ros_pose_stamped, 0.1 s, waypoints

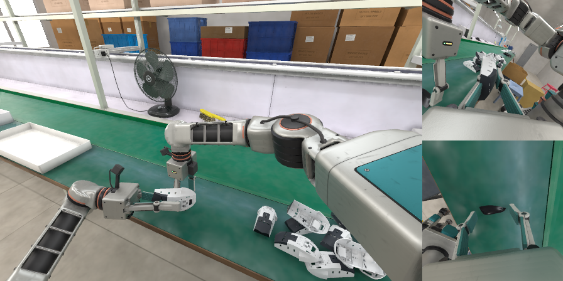R 698 -125 41, -1 0 -100, 71 -71 -1, 86. L 563 -70 162, -40 -92 -3, -89 38 26, 14. Camera 167 -32 582, 82 -30 -49, -35 -94 0
right_pose: {position: {x: 0.6983, y: -0.1249, z: 0.0412}, orientation: {x: -0.923, y: -0.384, z: 0.002, w: 0.003}}
right_gripper: {position: 0.0859}
left_pose: {position: {x: 0.5626, y: -0.0704, z: 0.1619}, orientation: {x: 0.468, y: -0.545, z: 0.302, w: 0.627}}
left_gripper: {position: 0.0144}

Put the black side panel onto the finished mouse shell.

right_pose: {position: {x: 0.6981, y: -0.1254, z: 0.0251}, orientation: {x: -0.923, y: -0.384, z: 0.001, w: 0.002}}
left_pose: {position: {x: 0.5626, y: -0.0704, z: 0.1619}, orientation: {x: 0.471, y: -0.542, z: 0.298, w: 0.629}}
left_gripper: {position: 0.0002}
